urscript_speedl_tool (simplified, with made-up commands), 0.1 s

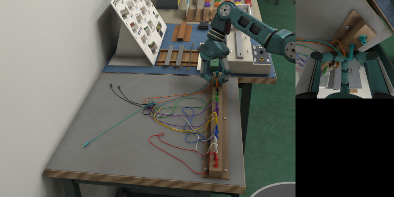R 218 648 1082, 18 91 -37, 98 -20 -4, 2, tips 0 -9 135, 9 5 136, -7 4 136. Base. Camera 677, -3 54 84, 100 6 0

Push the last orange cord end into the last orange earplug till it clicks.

speedl(in_tool([0.007, -0.016, -0.018, 0.00, 0.00, 0.00]), a=5)
rq_move(255)
set_thumb([0.000, 0.000, 0.000])
set_index([0.000, 0.000, 0.000])
set_middle([0.000, 0.000, 0.000])
set_base([0.000, 0.000, 0.00])
